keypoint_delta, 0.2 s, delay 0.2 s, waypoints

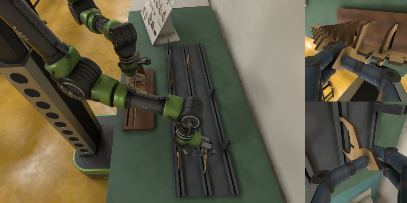R 134 704 268, 50 85 -15, 86 -50 9, 5, tips 0 9 136, 12 31 147, -12 31 146. L -124 613 623, 0 85 52, 1 52 -85, 0, tips 0 -12 132, 12 -23 151, -12 -24 151. Base. Camera 810, -5 80 59, 100 7 0

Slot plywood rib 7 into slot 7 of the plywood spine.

R501499501502498499494503498t500500500i500500500m500500501 L500499501500510483500492514t500521512i500495500m500495500 B500500500
